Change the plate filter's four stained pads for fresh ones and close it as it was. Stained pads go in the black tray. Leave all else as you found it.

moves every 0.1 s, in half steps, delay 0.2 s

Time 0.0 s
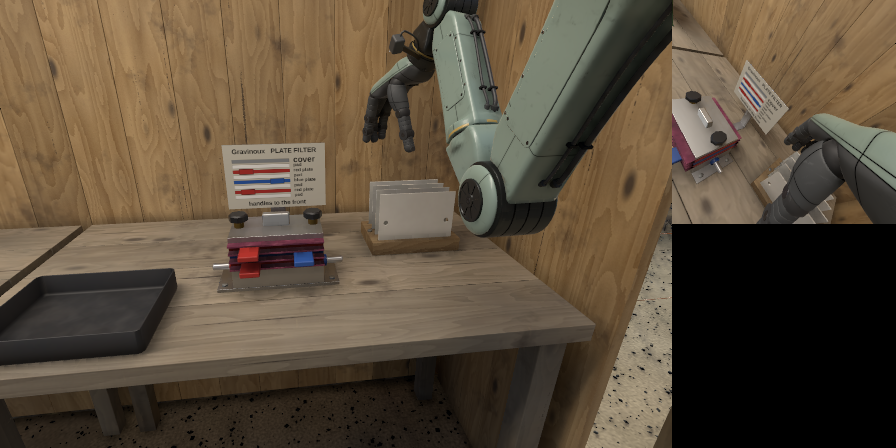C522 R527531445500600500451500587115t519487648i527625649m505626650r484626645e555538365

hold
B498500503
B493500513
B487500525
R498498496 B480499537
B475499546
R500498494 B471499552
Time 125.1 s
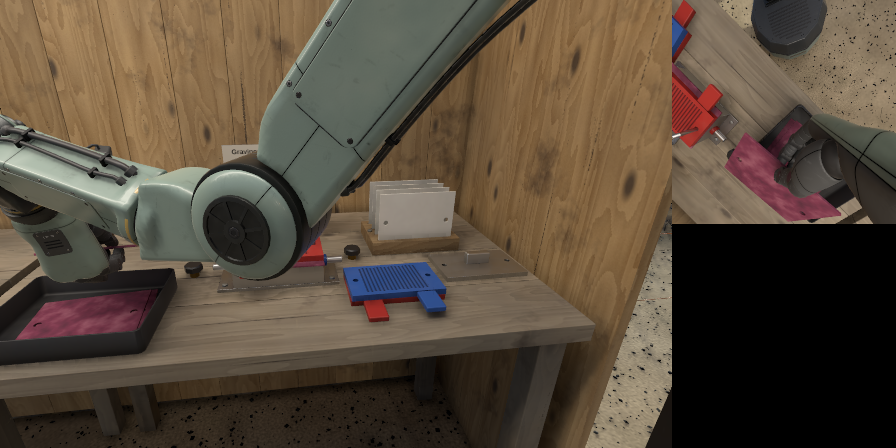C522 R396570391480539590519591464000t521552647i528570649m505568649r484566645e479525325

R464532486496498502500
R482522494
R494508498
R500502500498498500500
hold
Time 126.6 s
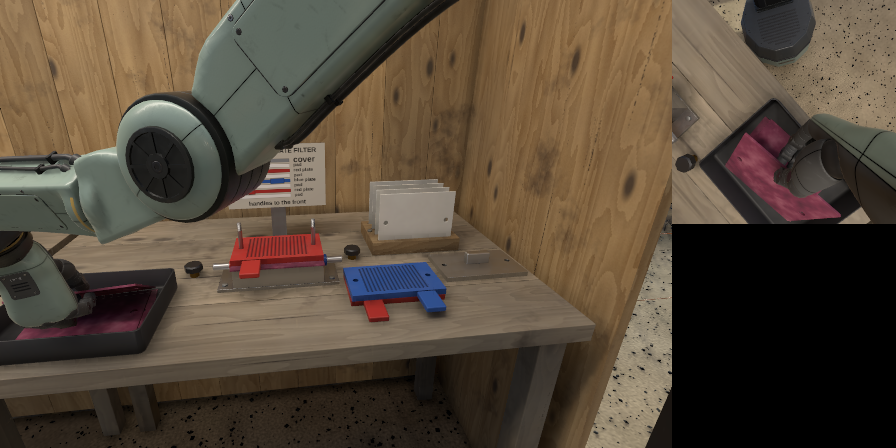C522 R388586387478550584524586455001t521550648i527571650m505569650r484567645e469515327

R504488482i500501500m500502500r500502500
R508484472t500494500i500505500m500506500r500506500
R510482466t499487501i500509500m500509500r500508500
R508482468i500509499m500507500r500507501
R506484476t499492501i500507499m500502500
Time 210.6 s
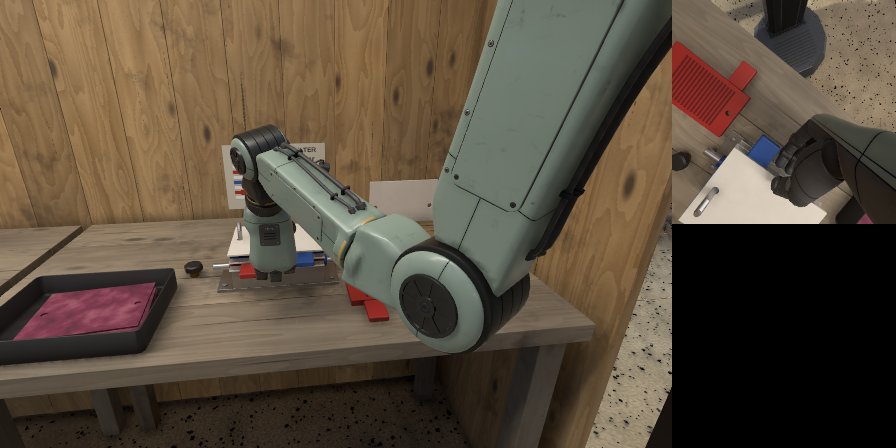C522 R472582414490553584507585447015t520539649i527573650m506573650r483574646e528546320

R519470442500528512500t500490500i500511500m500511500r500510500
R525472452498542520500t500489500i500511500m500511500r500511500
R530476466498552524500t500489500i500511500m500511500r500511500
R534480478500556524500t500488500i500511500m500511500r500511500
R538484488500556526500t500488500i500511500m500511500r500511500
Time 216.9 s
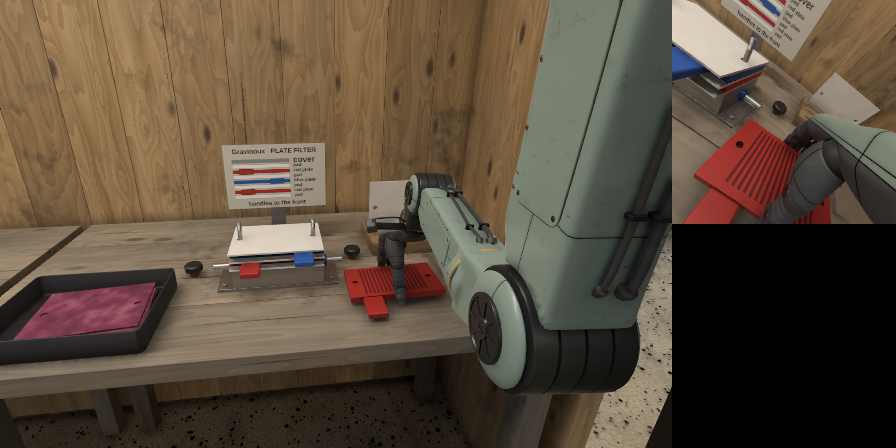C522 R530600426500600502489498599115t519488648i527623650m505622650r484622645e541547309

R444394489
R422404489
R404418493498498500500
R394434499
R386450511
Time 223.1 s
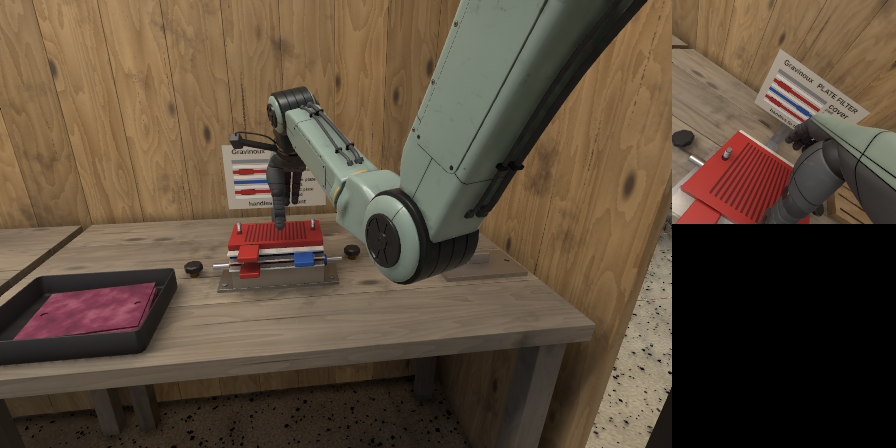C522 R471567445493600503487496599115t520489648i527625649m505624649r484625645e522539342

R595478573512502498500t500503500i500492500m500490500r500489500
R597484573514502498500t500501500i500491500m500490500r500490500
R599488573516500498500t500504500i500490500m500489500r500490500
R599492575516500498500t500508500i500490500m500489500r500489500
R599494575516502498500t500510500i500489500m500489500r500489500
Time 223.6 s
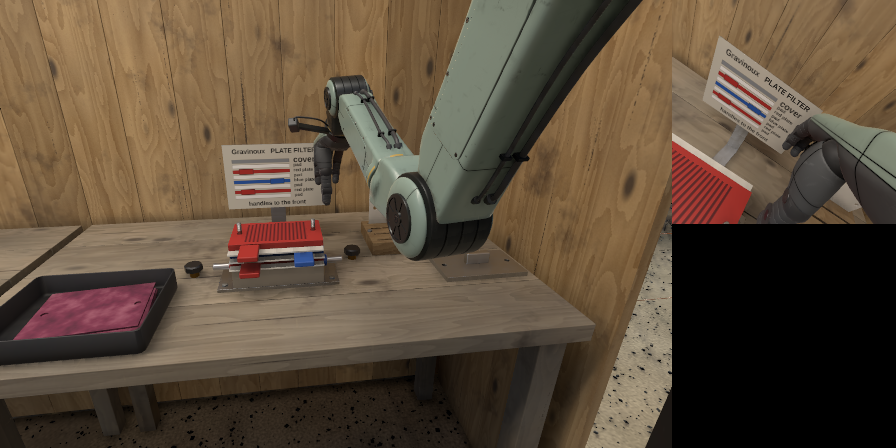C522 R497561466494599514487485598092t520497649i527610650m505607650r484608645e530537350

R599496573516502498500t500511500i500489500m500489500r500489500
R597498573516502498500t500511500i500489500m500489500r500489500
R597500575516502500500t500511500i500489500m500489500r500489500
R597502575516502500500t500511500i500489500m500489500r500489500
R593506571512502498500t500511500i500489500m500489500r500489500
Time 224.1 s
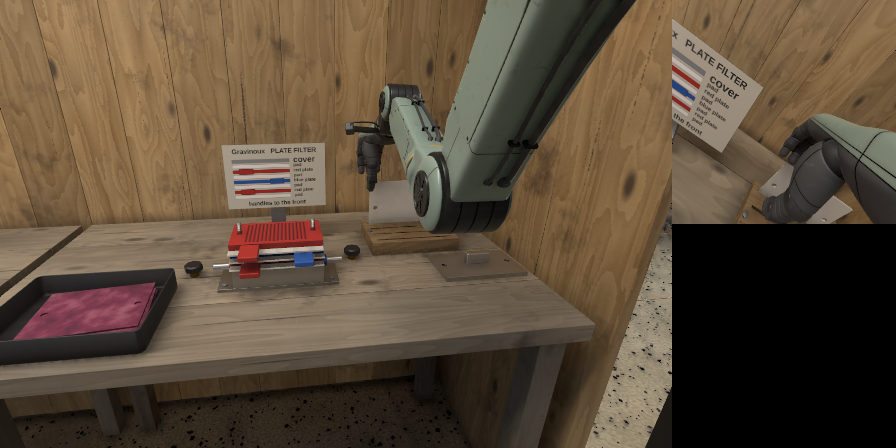C522 R525560487495596528488472595058t520514649i527592650m505590650r484590645e539532360

R583508563508500498500t500510500i500489500m500489500r500489500
R559508547t500511500i500489500m500495500r500495500
R536508528t500511500i500494500m500495500r500495500
R514506512t500511500i500495500m500497500r500497500
Rt500503499i500496499
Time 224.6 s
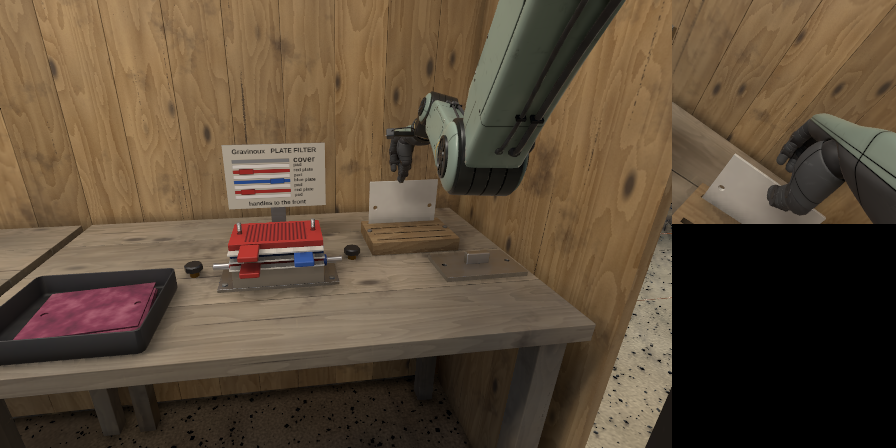C522 R545562503495594533488467593027t520530649i527576650m505577650r484577645e547524371

Rt501513496i500490497m500494498
R498500500t499502500i501500500m500499500
R500502500t500502500i501500500
R500514498t501510497i500496498m500498499
R498524496502502500500t500499501i500502501m500501501
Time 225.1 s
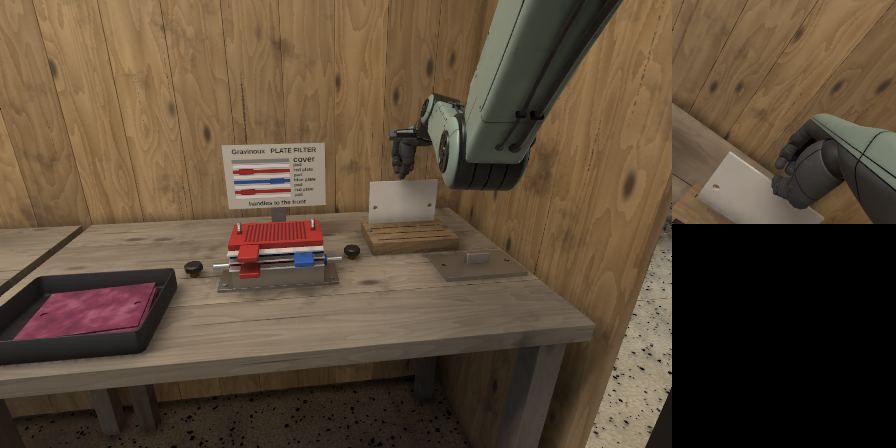C522 R545563503496594533488466593014t520539648i527572649m505573650r484575645e547524371

R498528496t500502500i499500500m500499500
R498526496t500507498i500496499m500497499r500494500
R500522498t499499501i500499501m500497500r500497500
R500516500t499499501i500499501m500496500r500495500
R500508500t499492502i500505501m500497501r500495500
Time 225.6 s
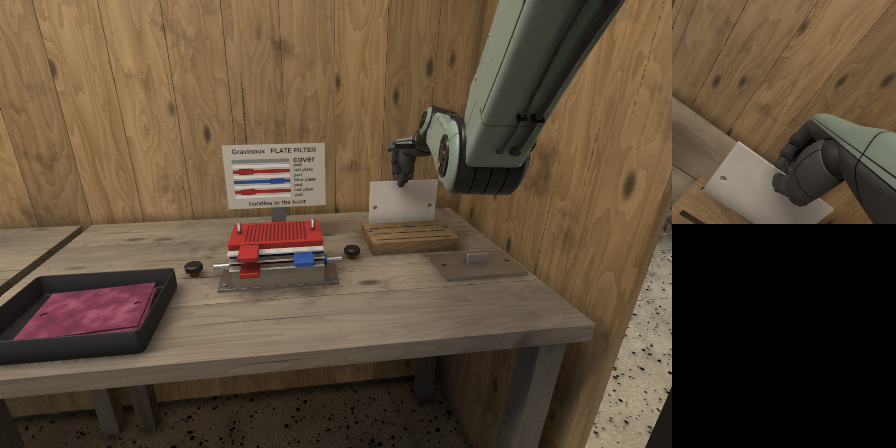C522 R545569503496594534489465593003t520546646i527568649m505570649r484571646e547525370

Rm500496500
Rm500496500r500495500
Rm500495500r500495500
R500500500t501512497i500493498m500498499r500499500
Rt500501500i500499500m500499500r500499500
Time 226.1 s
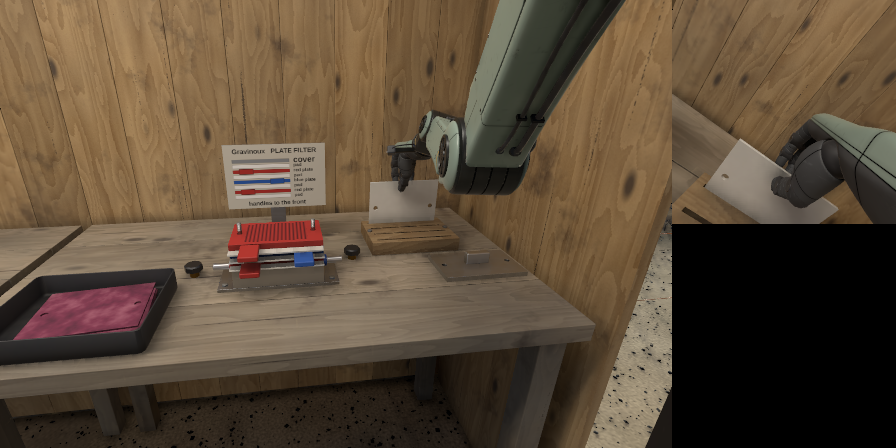C522 R545570503496594534489465593011t519539648i527573650m505564650r484564646e547525370

Rt500499501i500497501m500499501r500499500
Ri500499501m500500501r500499499
Ri500496501m500501500
Ri500494500
R500498500498500500500i500494500
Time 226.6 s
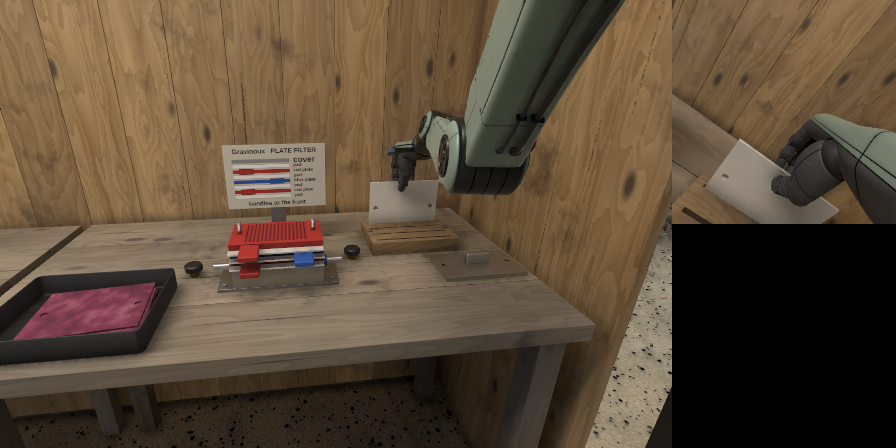C522 R545571503496594534489465593008t519539649i527568650m505564650r484564645e547525370

R500494502488500498500t501512497i500494497m500496498
R500486504478500496500t503526491i499488494m501491496r500498499
R498476506472500496500t504536485i499483492m501488495r501496498
R498468506468500498500t504534485i499483492m501489495r501495498
R500458504474500498500i499483492
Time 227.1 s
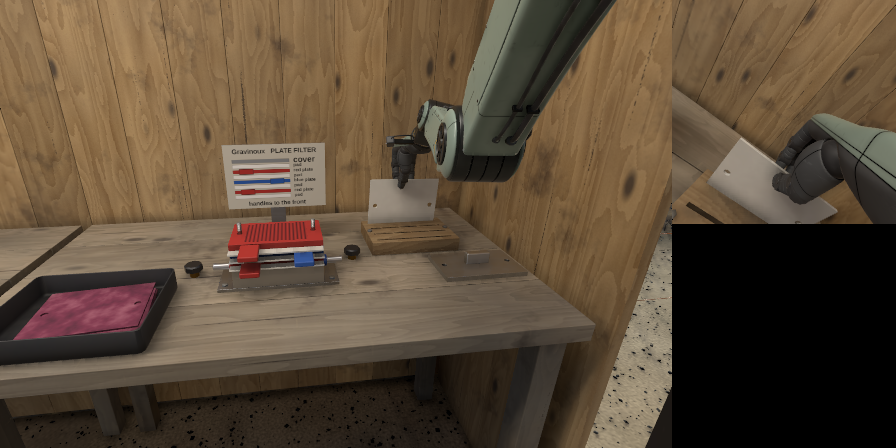C522 R545568503498598521488479597000t520545648i527562649m505562649r484564645e547519376

R500448500484500498500m501489495
R498436494i499483492
R496428488498498498500
R488434470500490492500
R481444450500480484500
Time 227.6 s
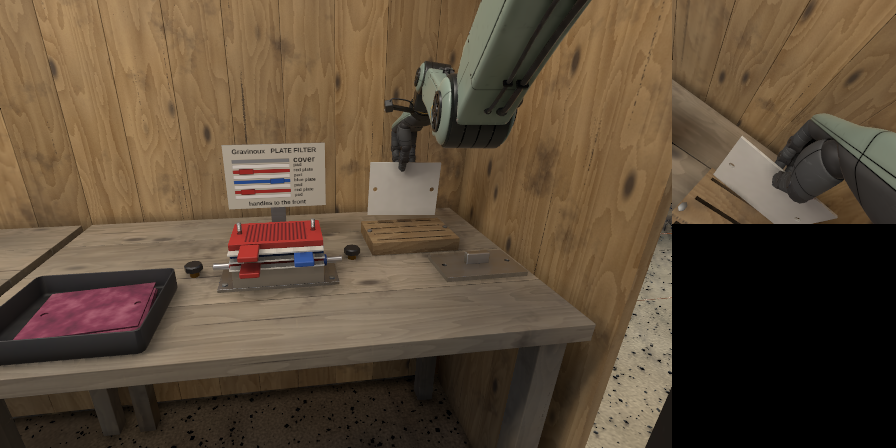C522 R545553501500600507487493599000t521544648i531561649m506561650r485561644e547512383

R471462436500468474500
R465474430500458464500
R463486430498454460500
R463492436498452460500
R461498438498450460500
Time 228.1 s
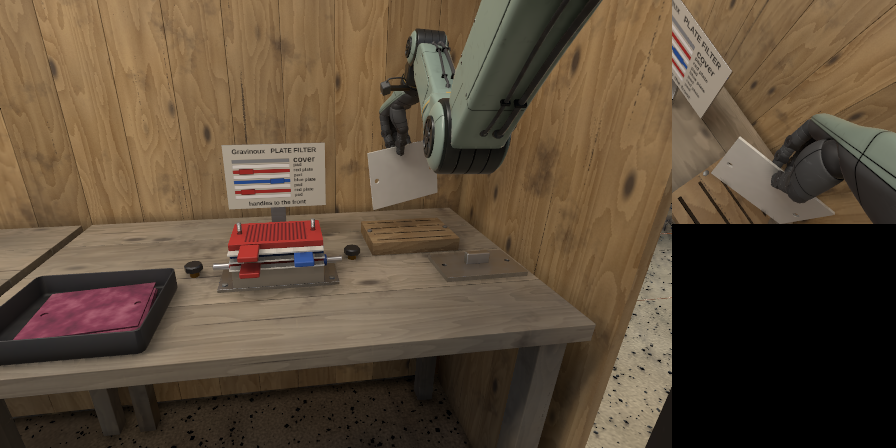C522 R538542485524596513456499590000t522544648i532561649m506561650r485561644e541521374

R461502438500450460500
R459506438500450460500
R457508438500450458500
R455510437500450458500
R455512439502450460500
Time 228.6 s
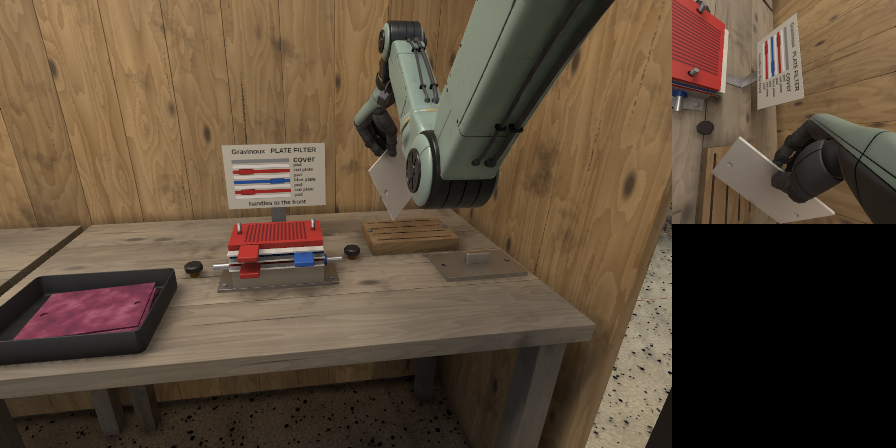C522 R528542469548582531424522561000t522544648i532561649m506561650r485561644e534530363

R455514441502450460500i494483491m500489494
R455514441502450460500
R455516441502452460500
R453516443504452460500i504483493
R453516447504452460500
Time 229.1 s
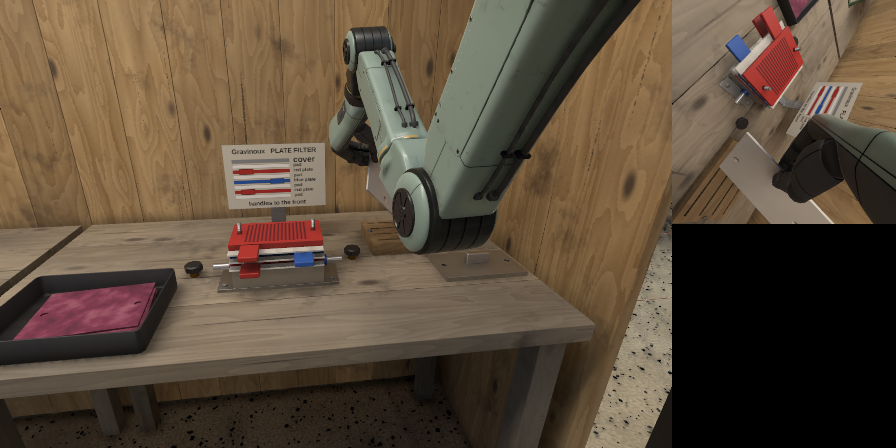C522 R516545453554560559418552523000t520545648i522563649m505560649r485559643e529538347

R453518449504452460500
R453520449504452460500t499533485i497481491
R451520451504452460500
R450520455506454460500
R450522457506454460500i504482492
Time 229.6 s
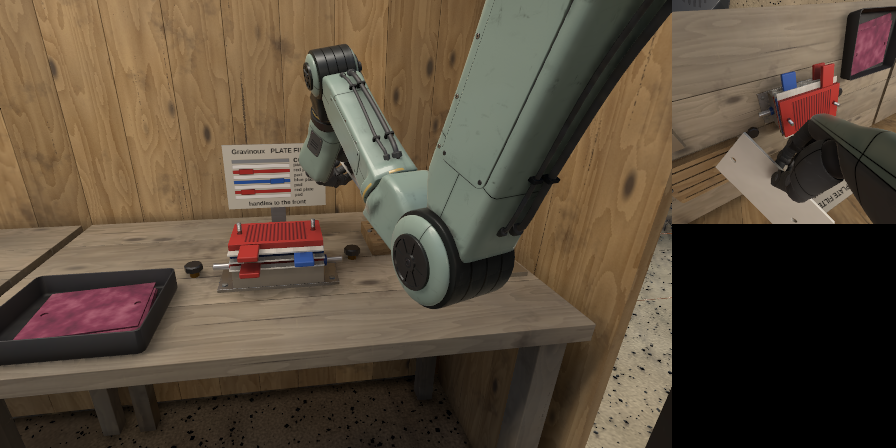C522 R502548440539537584441580492000t520546648i522563649m505560649r485559643e528544331

R450524459506452460500
R448524461506452460500
R446526463506454458500t500532485i496481491m501489494
R442528463506456460500
R436536465506460466500
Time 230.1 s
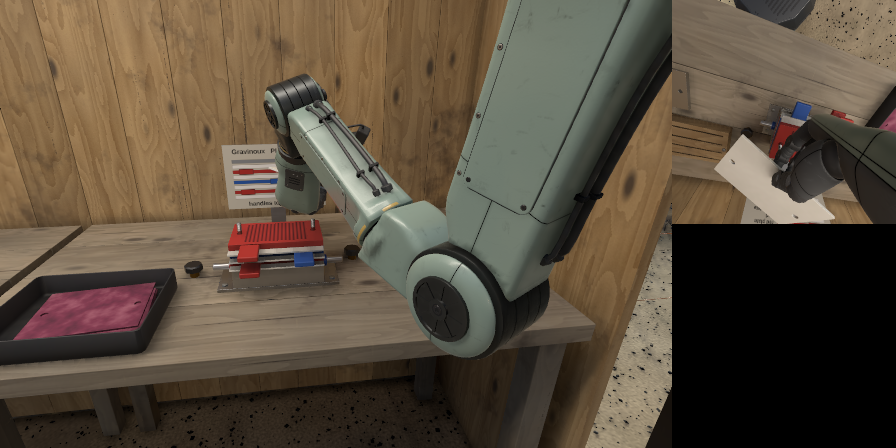C522 R486554430508521597484597480000t521545648i532562649m505561649r485560644e530546319

R434542469506468474500
R450540479504482484500
R472532490500492494500
R490518498
R498506500
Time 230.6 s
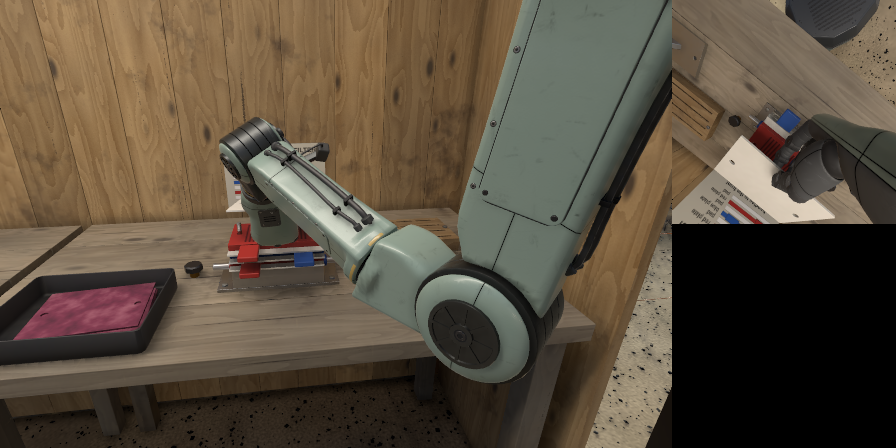C522 R471564423488517598509598484000t521545648i532562649m504560649r485560644e531547315

Rt499533485i494482491m503488493r500498499
hold
R500502500
R502514500502496502500i493482490m500489494r500496498
R502528500504492502500
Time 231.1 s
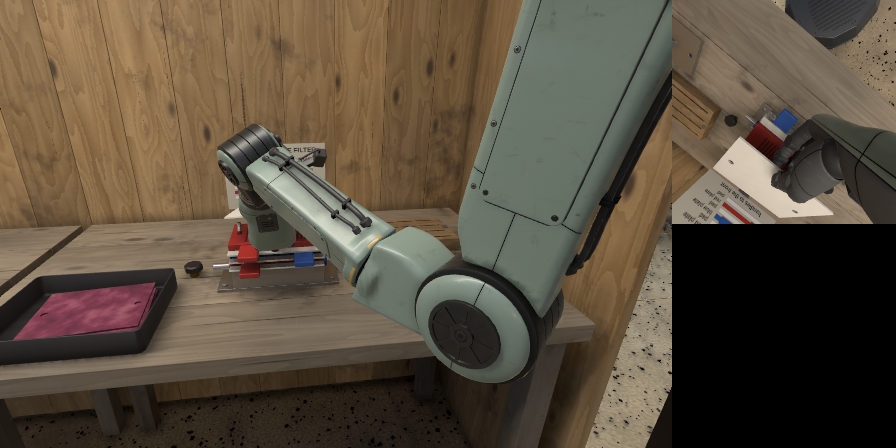C522 R471565423488518598509598483000t522544648i534560649m507561649r484561644e531547315

R502530498504492502500
R502526498502494502500i501484493m499490494
R502524500500496502500
R500520500
R498516500i498482491m500489493r501497499
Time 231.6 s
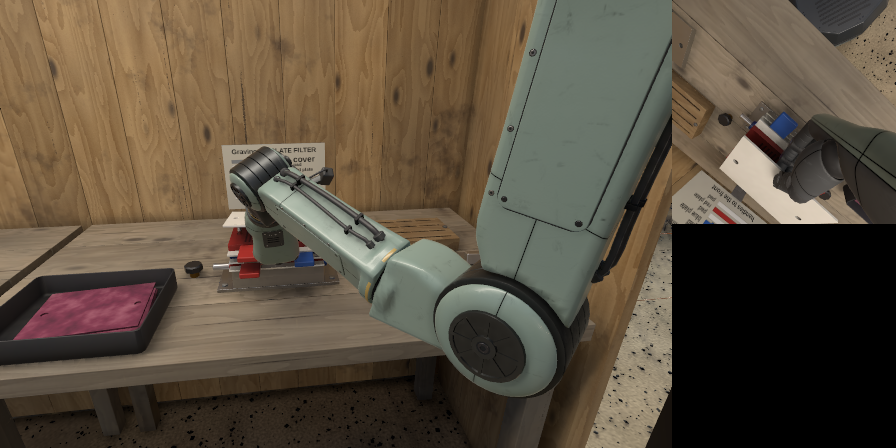C522 R471573423482515597508599486000t519545648i528562649m507561649r484560643e535547312

R498514500
R500510500t502533485i495481491m500489494r501496498
R500502500i492482490
hold
Ri501485494
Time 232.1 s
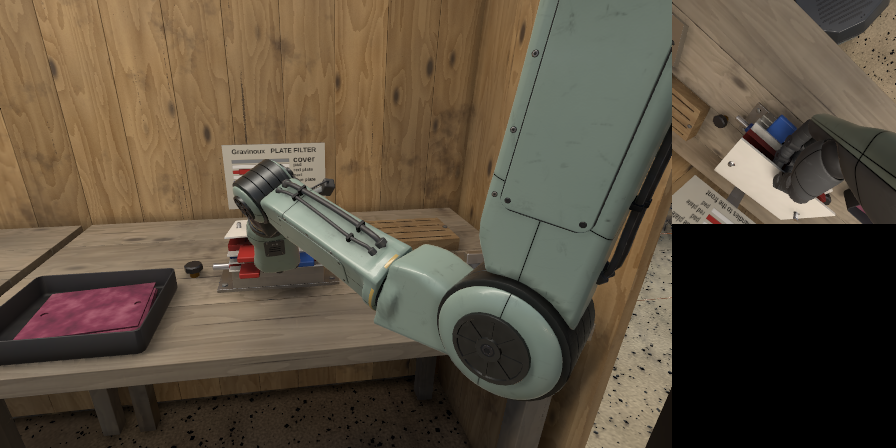C522 R471576423482515597508599486000t518545648i525562649m507561649r484561644e535547311

Rt504533485i502487494
R500492500494500502500
R500486502486500502500t502525490i499488494m499491495r500497499
R500484502484498502500t500509497i499495498m500497498r500499500
R502488502486498502500t499499500i499500500m501500500r500501500
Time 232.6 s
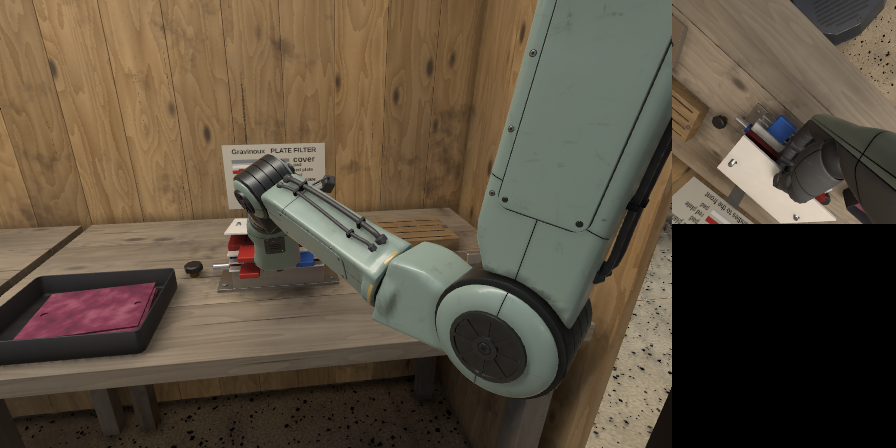C522 R471574423482520596507598481000t519545648i527563649m507561649r485560643e534547313

R500492500m501501500
Rt500499500i500501500m500501500r500501500
R500500500m500501500r500501500
R500500500498502500500t500498500i500503500m500503500r500503500
R500500494492508500500t500495500i500507501m500509500r500510501
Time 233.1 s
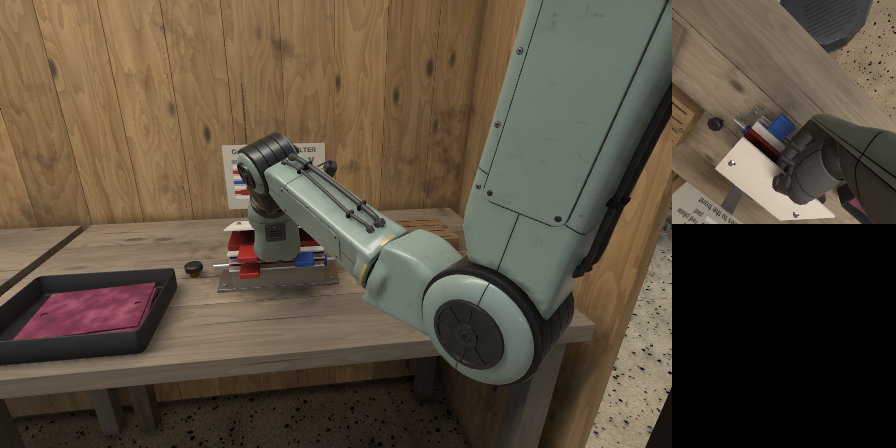C522 R471573423480526595507597475003t519542648i526564649m507563650r484562644e533547315

R500502488484514500500m499509500r500510501
R500508490476512498500t501498500i501505500m499506500
R500512494472506496500t501501500i501502500m499502500
R502516496474502498500
R502516496480500498500i500501500m499500500
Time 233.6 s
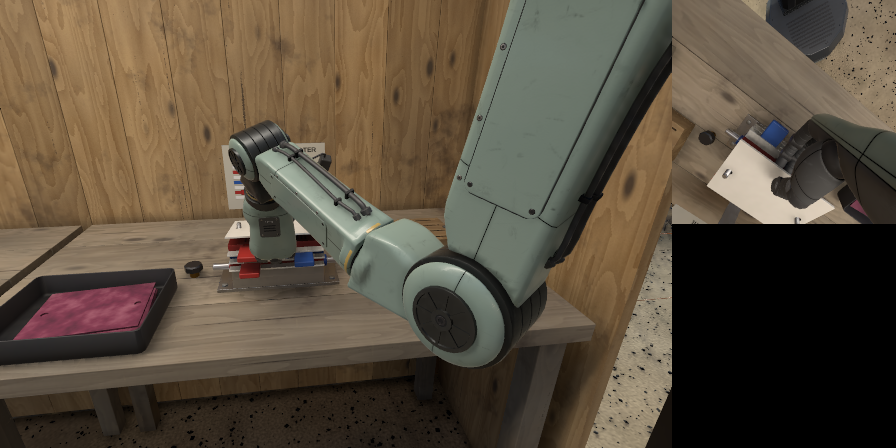C522 R471575420489542590506591459015t519538648i527572650m506573650r484573645e527546320

R502512490486500498500
R502508486490500498500
R500504490
hold
hold
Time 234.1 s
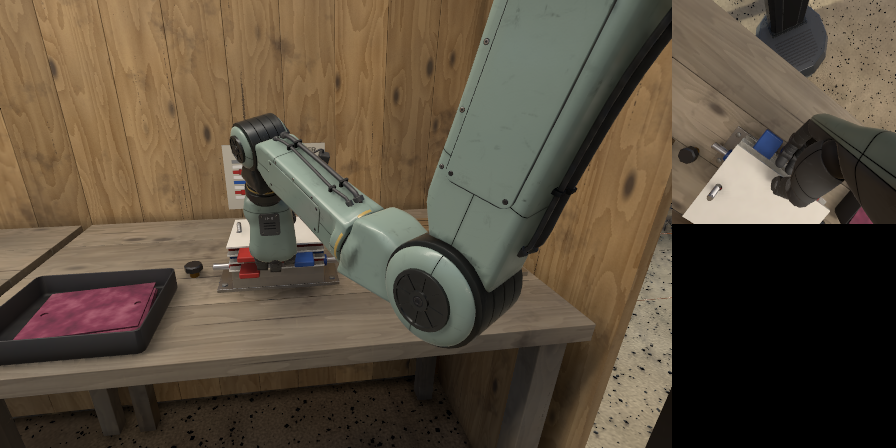C522 R472579418489553584507585448014t520539648i527573650m505573650r484573645e525545323

hold
hold
R500500500
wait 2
R502492480
R506484460t500498500i500503500m500503500r499503500
R512482458500502502500t500494500i500506500m500506500r499507500
R514486468t500491500i500509500m500509500r500510500
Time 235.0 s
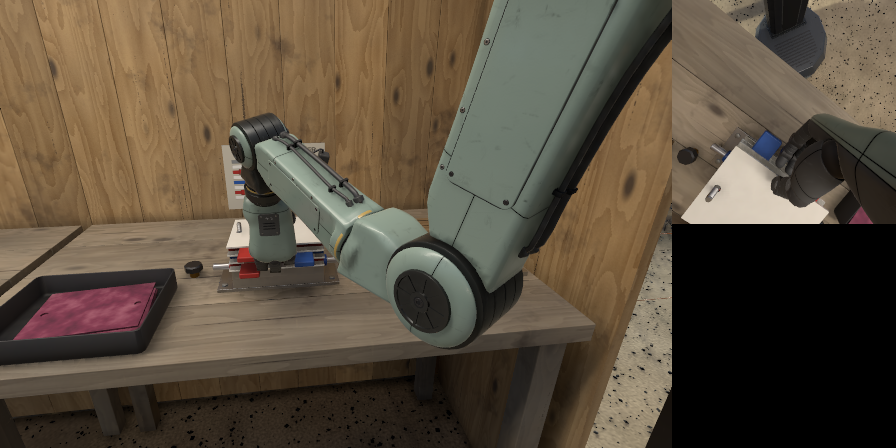C522 R472578415489553584507585448014t520539648i527573650m505573650r484573645e527546321

R510494482t500491500i500508500m500509500r500509500
R502498496
hold
hold
hold
